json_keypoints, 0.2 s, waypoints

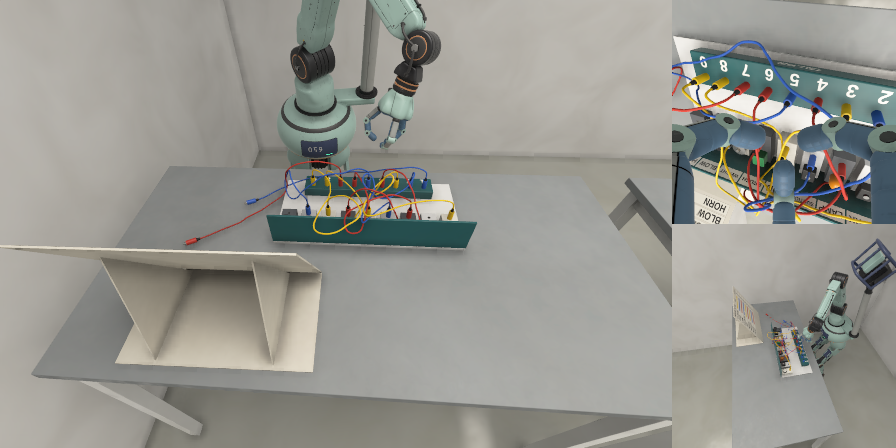R 386 160 173, 10 -33 -94, 58 79 -21, 28, tips 0 -25 132, 18 10 132, -18 10 132. Base. Camera 1130 -36 688, -67 6 -74, 11 99 -2
{"arm": {"points": [373.2, 199.0, 285.3, 371.8, 140.9, 177.6, 399.2, 178.5, 167.5], "thumb": [0.0, -24.6, 132.3], "index": [17.6, 10.3, 132.0], "middle": [-17.7, 10.2, 132.0]}, "base": [0.0, 0.0, 0.000]}

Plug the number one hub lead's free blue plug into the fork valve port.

{"arm": {"points": [362.2, 164.9, 284.2, 370.3, 100.9, 181.0, 384.9, 136.0, 168.2], "thumb": [0.0, -20.3, 130.7], "index": [13.8, 7.8, 129.5], "middle": [-13.9, 7.7, 129.5]}, "base": [0.0, 0.2, 0.000]}
